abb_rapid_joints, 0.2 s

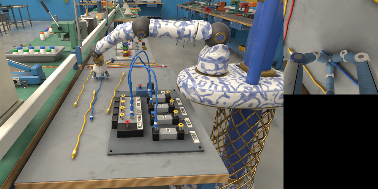R joints 6 80 -33 50 1 46 -102, 643 -339 805, 0 -53 -85, 0 85 -53, 10, tips 0 -14 130, 11 5 132, -12 5 132. Torso joints 570. Base. Camera 444 928 1309, -4 -89 -45, -100 5 -1
MoveAbsJ [6.3,79.7,-32.9,49.9,1.4,45.8,-102.1], vmax, fine, tool0;
g_MoveTo 10.2;
Set_thumb [0.0,-14.1,130.3];
Set_index [11.3,4.9,132.1];
Set_middle [-12.1,4.6,131.9];
Set_torso [570.0];
Set_base [0.0,0.0,0.0];

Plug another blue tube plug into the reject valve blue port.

MoveAbsJ [6.1,78.7,-33.0,50.6,1.2,46.1,-102.3], vmax, fine, tool0;
g_MoveTo 0.0;
Set_thumb [0.0,-13.7,130.9];
Set_index [5.3,2.9,128.1];
Set_middle [-6.1,3.6,127.9];
Set_base [0.0,0.1,0.0];
